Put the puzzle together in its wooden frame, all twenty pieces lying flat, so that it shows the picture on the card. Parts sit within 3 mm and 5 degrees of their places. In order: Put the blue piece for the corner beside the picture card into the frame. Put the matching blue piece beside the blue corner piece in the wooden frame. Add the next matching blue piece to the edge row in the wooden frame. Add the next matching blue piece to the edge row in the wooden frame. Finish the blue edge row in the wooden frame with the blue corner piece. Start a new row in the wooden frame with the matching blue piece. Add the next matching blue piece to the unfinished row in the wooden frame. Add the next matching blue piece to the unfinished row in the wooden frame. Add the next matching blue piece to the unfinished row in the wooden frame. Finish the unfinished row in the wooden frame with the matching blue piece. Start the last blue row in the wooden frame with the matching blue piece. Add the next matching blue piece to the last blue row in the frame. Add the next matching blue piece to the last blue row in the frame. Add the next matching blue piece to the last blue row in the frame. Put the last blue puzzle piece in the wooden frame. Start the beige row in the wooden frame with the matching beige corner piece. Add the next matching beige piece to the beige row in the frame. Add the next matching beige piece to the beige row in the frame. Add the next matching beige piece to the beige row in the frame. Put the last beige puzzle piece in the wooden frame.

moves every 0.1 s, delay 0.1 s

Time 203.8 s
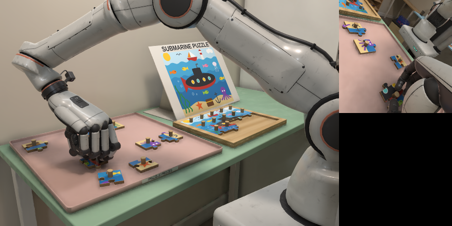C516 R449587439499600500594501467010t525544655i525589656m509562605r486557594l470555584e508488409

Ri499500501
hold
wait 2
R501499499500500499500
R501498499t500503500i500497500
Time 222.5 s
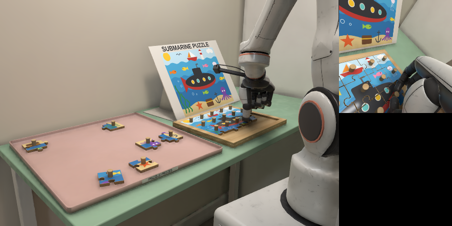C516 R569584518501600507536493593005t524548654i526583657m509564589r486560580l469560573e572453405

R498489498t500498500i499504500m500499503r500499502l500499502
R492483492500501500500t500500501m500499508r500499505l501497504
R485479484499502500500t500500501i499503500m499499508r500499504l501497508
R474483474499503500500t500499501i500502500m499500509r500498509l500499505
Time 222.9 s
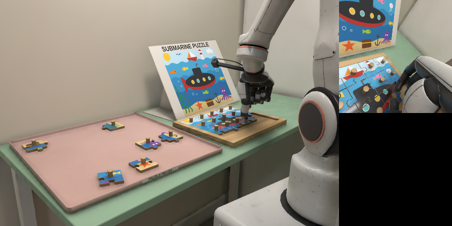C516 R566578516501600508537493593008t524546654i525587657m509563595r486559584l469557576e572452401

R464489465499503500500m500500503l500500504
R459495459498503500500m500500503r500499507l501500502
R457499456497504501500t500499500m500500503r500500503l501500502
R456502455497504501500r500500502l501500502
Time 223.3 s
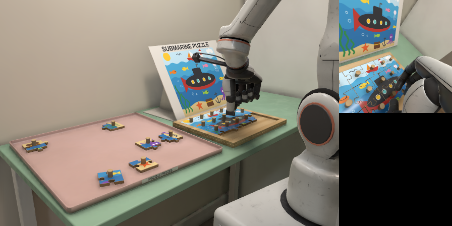C516 R548574498501600507543493590010t524545655i525589657m509562602r486557593l469556582e574450387

R455502455497504501500m500500503
R455501455497504501500l500499502
R456502455497504501500m500499502
R456502455497504501500
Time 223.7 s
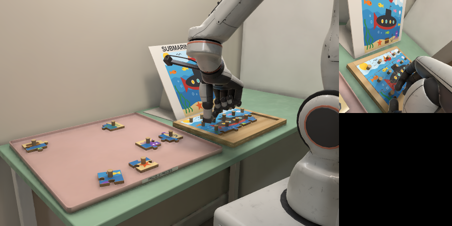C516 R529574479502600507549493587010t524544655i525589657m509562605r486557594l469556584e574450384

R456502456496504501500m500500501
R455501456496504501500l501500500
R456501456496504501500
R455501455496504501500
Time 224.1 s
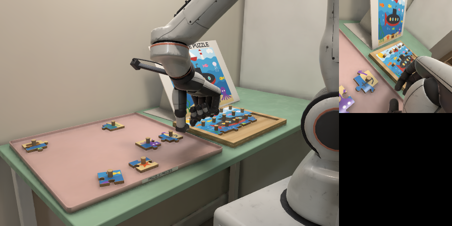C516 R512574463502600506554494584010t524544655i525589657m509562605r486557594l470556584e570450386

R455501456496504501500
R456500457497504501500
R457500457497504502500
R457501457497503501500
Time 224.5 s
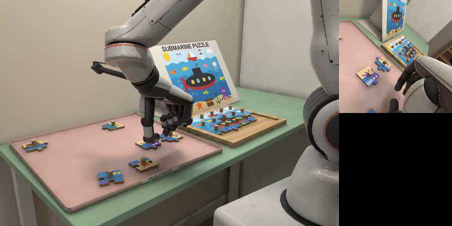C516 R492574443502600504560496580010t524544655i525589657m509562606r486557594l470556584e559452388

R457501457497504501500
R457503458497504501500
R462506462497503501500
R469510469497502501500
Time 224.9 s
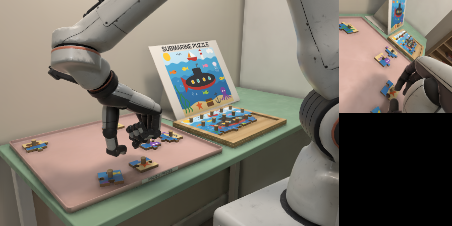C516 R473575425501600502564497577010t524544655i525589657m509562606r486557594l470556584e544456386

R478513478498502501500
R488513488
R496510496
R500506500
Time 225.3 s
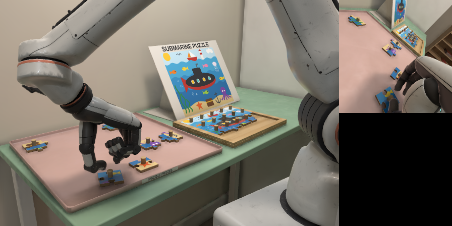C516 R465580416501600501566498575010t524544655i525589657m509562606r486557594l470556584e533461384

R501502501499500501500
hold
hold
hold
hold
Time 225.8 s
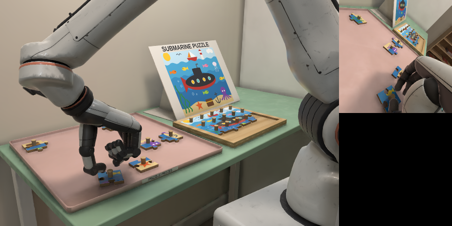C516 R465581417501600500566500575010t524544655i525589657m509562606r486557594l470556584e533461384

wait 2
R501500501
R501503501500500501500
R502505501
R502505500
R502504500
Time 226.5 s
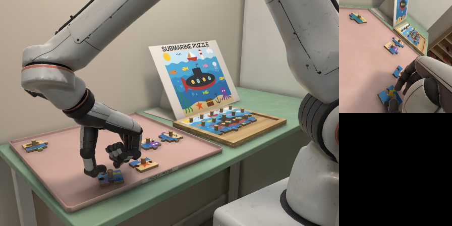C516 R465583417500600500566500575010t524544655i525589657m509562606r486557594l470556584e533461384

R501505500
R501505500
R501504500
R501503500
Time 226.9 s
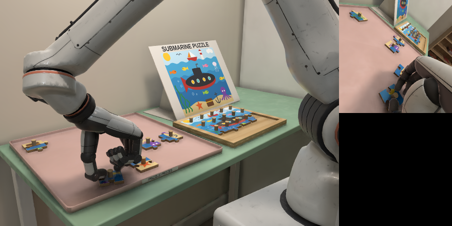C516 R465585417500600500566500575010t524544655i525589657m509562606r486557594l470556584e532462384

R501503500
R501502500
R501502500
R501499500
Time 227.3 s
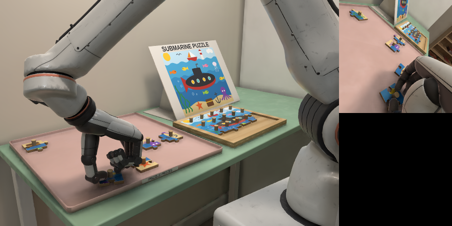C516 R465586417500600500566500575009t524544655i525588656m509562606r486557594l470556584e531462384

Ri499501501
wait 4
R500499500
R500498499t500503500i500498500
Rt500505500i500495500
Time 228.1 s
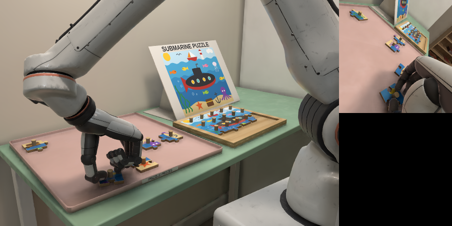C516 R465586417500600500566500575009t524545655i525589657m509562606r486557594l470556584e532462384

Ri501495500
Rt500503500i501495500
Rt500502500i501495500
Rt500503500i500495500
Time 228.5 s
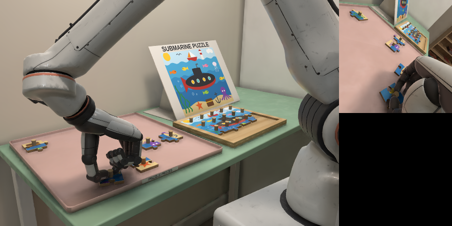C516 R465586417500600500566500575001t524550655i526583657m509562606r486557594l470556584e532462384

Rt500499499i500499499
Rt500501498i500498498m500500498r500500499l500500499
Rt501504497i501496497m500499495r500500496l501500496
Rt501505498i501495498
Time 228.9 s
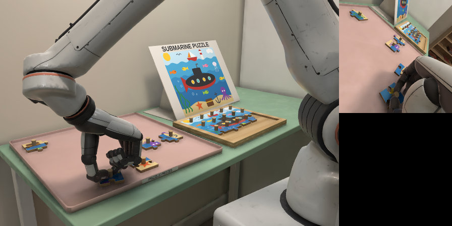C516 R465586417500600500566500575000t524550654i526581656m509562603r486557592l470556583e532462384

R501499500m500500495r500500496l501501496
R501495500t501505499m500500495r500500496l501501496
R502489501i501495498m500500496r500500496
R506480505500499500500m500500496r500501496l500501497
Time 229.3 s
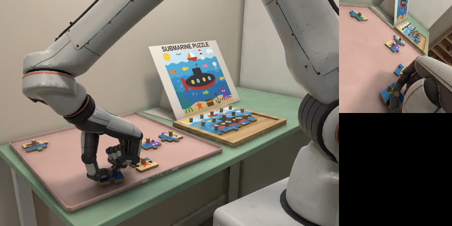C516 R465584417500600500566500575000t525551654i526580656m509561597r486557587l470557578e533461384

R511475510t501505498m500500496r500501496l500501497
R521476520500498500500m500500496r500501496l500501497
R532482530501497500500i500495498m500501496r499501497l500501497
R539489537501496500500
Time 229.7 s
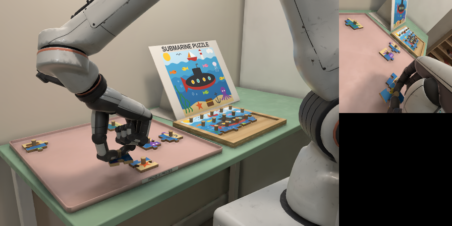C516 R474574425500600500564500577000t525551654i526580656m509562591r486558582l470558574e545456386

R541495540501496500500m500502498r499502498l500501499
R542499542501496499500
R543500541502496499500
R544500542502496500500r500502499
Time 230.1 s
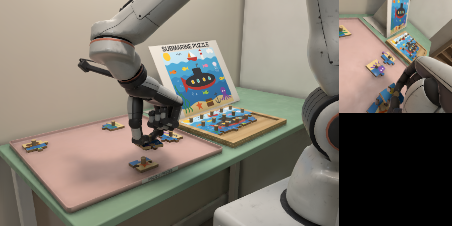C516 R489573440499600499559501581000t525551654i526580656m509564589r486559580l469559573e556453387

R544499542502496500500
R542499541502497499500
R543500541502497499500
R542500541503496499500
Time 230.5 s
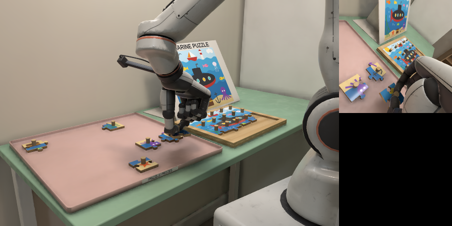C516 R508573459499600500554501584000t525551654i526580656m509564589r486561580l469559572e569451386

R543499541503496499500
R544499542503496499500
R542499541503496499500
R543500542503497499500
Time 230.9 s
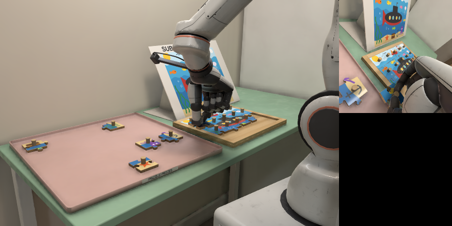C516 R526573476499600500548500588000t525551654i526580656m509564589r486561580l469559572e575450384

R543500542503497499500
R543499542503496499500
R542499541503496499500
R543500541502496499500
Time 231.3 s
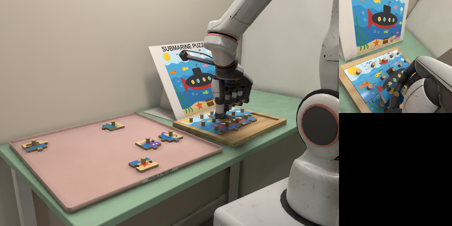C516 R547573497499600501541499591000t525551654i526580656m509564589r486561580l469559572e574450386

R543499542502497499500
R543499542503497499500
R542500540503497499500
R541503539503496499500
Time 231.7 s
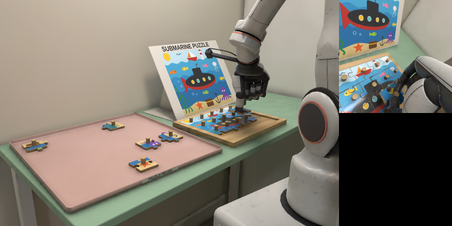C516 R565574514499600502536499593000t525551654i526580656m509564589r486561580l469559572e573451397

R538506537503497499500
R529511528502498499500
R521514520
R511513510
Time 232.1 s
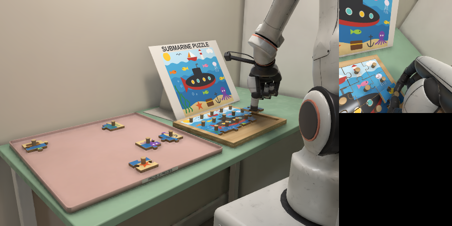C516 R578579527499600503532498595000t525551654i526580656m509564589r486561580l469559572e575454409

R504509503502500500500
R500505500
R500501500
hold
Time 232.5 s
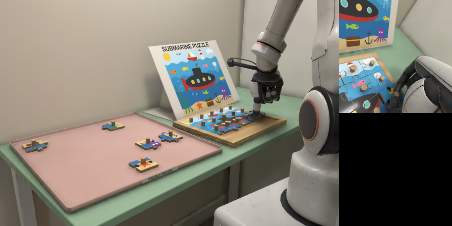C516 R579582528499600504532497595000t525551654i526580656m509564589r486561580l469559572e575455411

hold
hold
R500500499500501499500
R500500499500502498500
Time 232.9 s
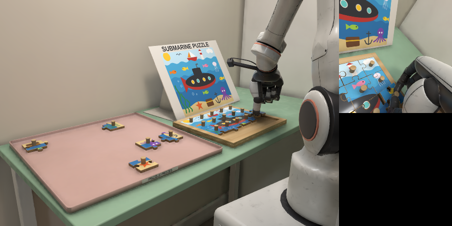C516 R579582528499600504532496595000t525551654i526580656m509564589r486561580l469559572e575455411

R500501499500502498500
R500502499
R500504500
R500504500
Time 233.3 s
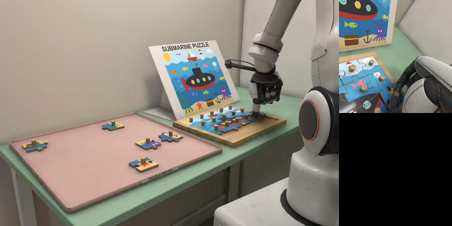C516 R579583528502600504534496594000t525551654i526580656m509564589r486561580l469559572e574455412

R500504500
R500504499
hold
hold
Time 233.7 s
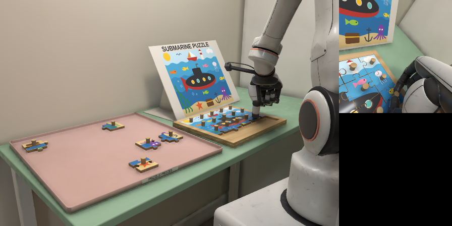C516 R579585528502600504534496594000t525551654i526580656m509564589r486561580l469559572e574456413

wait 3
R500500499
hold
hold
R500499499t500504499i501496498
R500498499t500501500i500498500
Rt500499500i500501500
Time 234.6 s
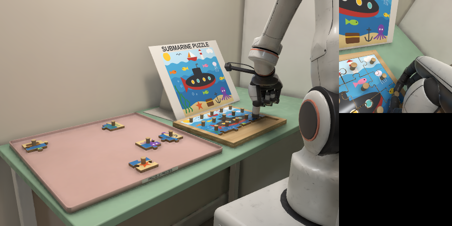C516 R579585528502600504534496594000t524550654i526580657m509564589r486561580l469559572e574456413

R500497499t500499500
R500497499t500498499i500502499
R500496500t501498500i500502500
R499493500t500496500i499504500
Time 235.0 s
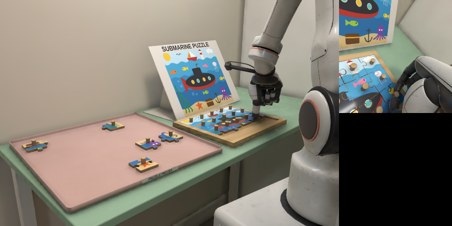C516 R579584528502600504534496594003t524548654i526582656m509564589r486561580l469559572e574455412

R497488499t500497500
R490483495t500499500i500503500m500499507r500497504l501497504
R480480492i500503500m500497510r500497509l501496505
R465484488t500499501i500503500m500498511r500499507l501498507
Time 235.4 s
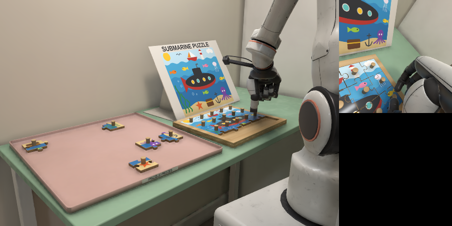C516 R576578527502600504534495594008t525545654i525586656m509562594r486559583l469557575e574454409

R453488484499500500500m500500508r500499504
R444494482m500501505r500500503l500500502
R441499482498499501500r500500503l500500502
R439501483m500500502r500500503l500500502
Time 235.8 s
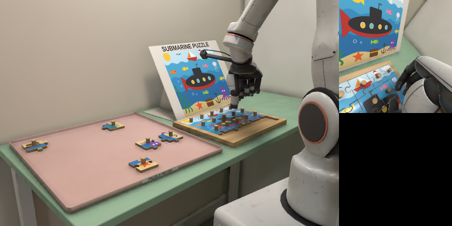C516 R555574520502600504534495594010t524544655i525589656m509562604r486558589l469556580e571453403

R440501484r500500503l501500502
R440501485l501500502
R440501486498500501500r500499502l501500502
R439501488
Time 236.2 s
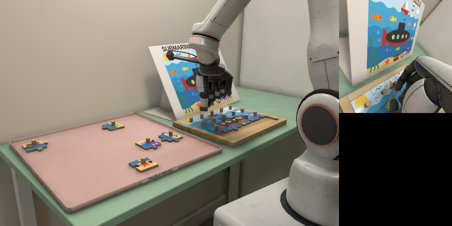C516 R529574514502600504534496594010t524544655i525589656m509561605r486558593l470556583e565453403

R439500489498499501500
R439500490
R440500492
R438501493
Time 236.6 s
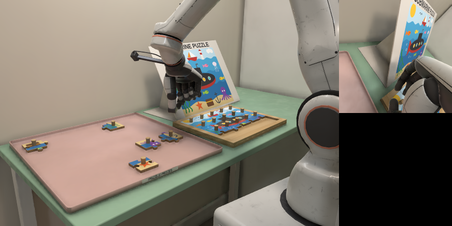C516 R499574509502600502534497594010t524544655i525589656m509561605r486557594l470556584e551458409

R440500494499499501500
R440500495
R440500496499499502500
R443502497
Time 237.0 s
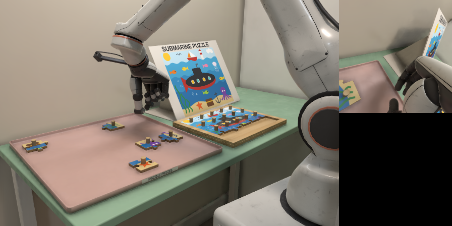C516 R475574507502600501533498594010t524544655i525589656m509561605r486557594l470556584e540463413

R446504498
R458509499499500501500
R470513500
R485512500
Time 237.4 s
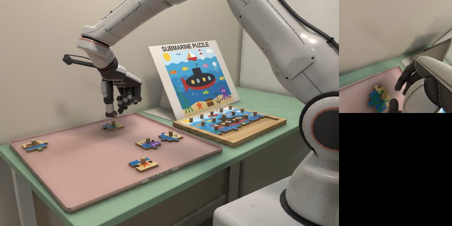C516 R454578506502600500534500594010t524544655i525589656m509561605r486557594l470556584e526474417

R495509500
R501504500
R502501500
hold
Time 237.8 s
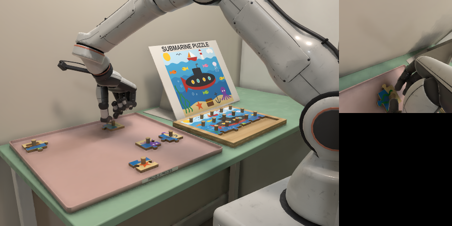C516 R451581506501600500533500594010t524544655i525589656m509561605r486557594l470556584e523477419

hold
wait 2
R502498501
hold
hold
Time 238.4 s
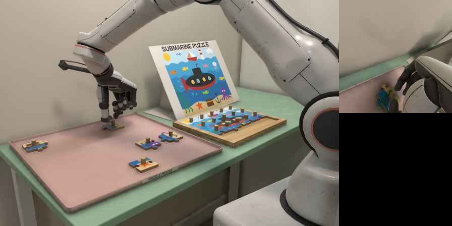C516 R451581507501600500533500594010t524544655i525589656m509561605r486557594l470556584e523477419

hold
R501500500
R501503500
R502504500
R502504500
